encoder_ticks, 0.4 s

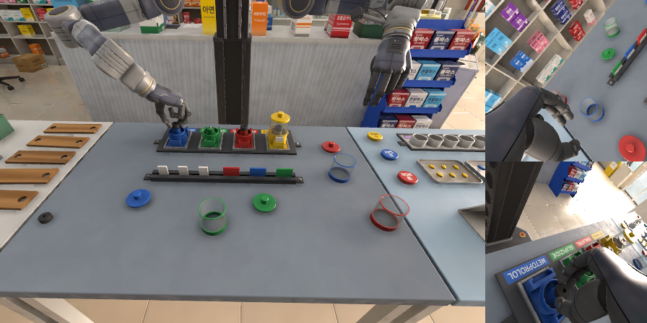R joints 60 75 -99 99 111 -78 -84, 355 -171 77, 0 0 -100, -48 88 0, 17, tips 14 32 124, 24 64 125, 6 64 124, -10 40 59, -21 39 54. L joints 95 87 -82 107 96 -62 -11, 424 373 203, 0 0 -100, -93 36 0, 29, tips 15 -25 125, 23 -69 126, 6 -69 125, -10 -40 66, -21 -39 60. Torso joints 566. Base. Camera 982 36 445, -77 1 -64, 0 100 2
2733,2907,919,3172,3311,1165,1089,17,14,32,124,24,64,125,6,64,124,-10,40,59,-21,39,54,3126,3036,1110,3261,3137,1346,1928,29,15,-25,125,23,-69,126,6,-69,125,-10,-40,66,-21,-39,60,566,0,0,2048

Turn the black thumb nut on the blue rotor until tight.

2927,2909,836,3369,3097,1465,1608,2,17,49,118,23,55,122,6,57,121,-10,41,57,-21,40,52,3124,3037,1110,3259,3137,1346,1929,29,16,-25,125,23,-69,126,6,-68,125,-10,-40,66,-21,-39,59,566,0,0,2048
